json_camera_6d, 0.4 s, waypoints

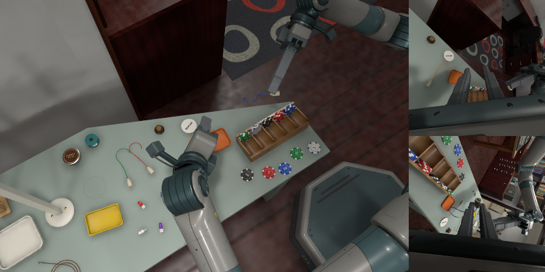R 184 -128 924, -40 91 12, -5 10 -99, 13. L -5 -21 843, 12 -48 87, 44 -76 -47, 30. Camera 1007, 0 -36 -93
{"right": {"position": [0.184, -0.128, 0.924], "rotation": [0.916, 0.402, -0.008, -0.054, 0.104, -0.993], "gripper": 0.013}, "left": {"position": [-0.005, -0.021, 0.843], "rotation": [-0.892, -0.437, -0.119, 0.438, -0.764, -0.474], "gripper": 0.030}}

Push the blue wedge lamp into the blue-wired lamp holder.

{"right": {"position": [0.185, -0.127, 0.929], "rotation": [0.921, 0.389, 0.017, -0.036, 0.128, -0.991], "gripper": 0.000}, "left": {"position": [-0.068, 0.058, 0.899], "rotation": [-0.593, -0.765, -0.250, 0.803, -0.543, -0.243], "gripper": 0.030}}
